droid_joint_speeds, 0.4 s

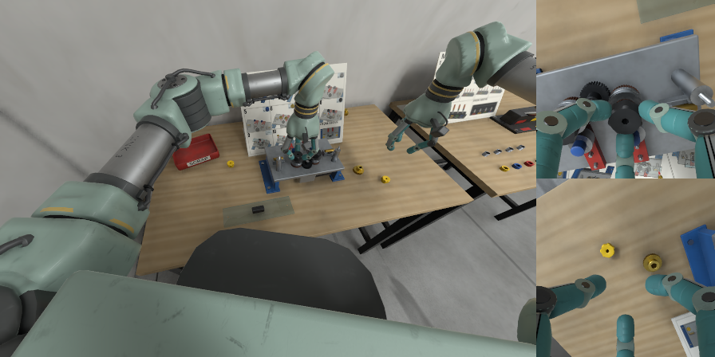R joints 99 47 -92 82 -124 117 121, 557 -332 172, 0 0 -100, 59 81 0, 43, tips 0 -29 147, 26 15 146, -25 14 146. L joints 90 6 -86 78 -128 115 160, 526 -31 124, 0 0 -100, -59 81 0, 28, tips 0 23 146, 19 -12 146, -18 -11 146. Torso joints 316. Base. Camera 101 8 542, 59 8 -80, 14 -99 0

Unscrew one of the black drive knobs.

[0.00, 0.00, 0.00, -0.01, 0.00, 0.00, -0.01, 0.70, 0.000, 0.000, 0.000, 0.000, 0.000, 0.000, 0.000, 0.000, 0.000, 0.17, -0.01, -0.25, -0.02, 0.34, -0.26, -1.98, 0.72, 0.000, 0.012, 0.003, 0.012, -0.006, -0.001, -0.020, -0.010, 0.002, 0.000, 0.000, 0.000, 0.000]
